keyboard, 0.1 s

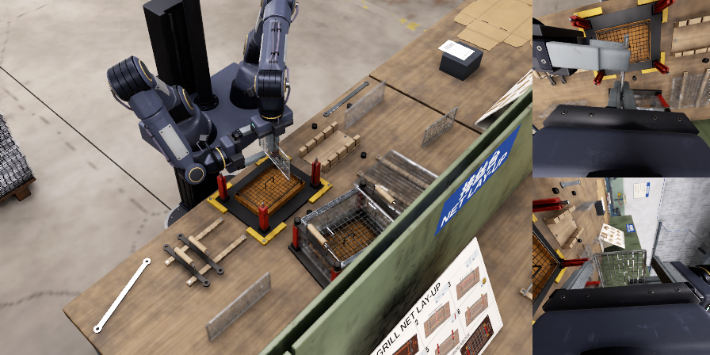R -60 1180 1195, 86 1 50, 0 -100 0, 110. L -24 1158 1151, 0 100 0, 86 0 51, 4. Base. Camera 1430, -3 75 66, 100 4 0

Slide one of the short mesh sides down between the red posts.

R> a9 s6 L> x4
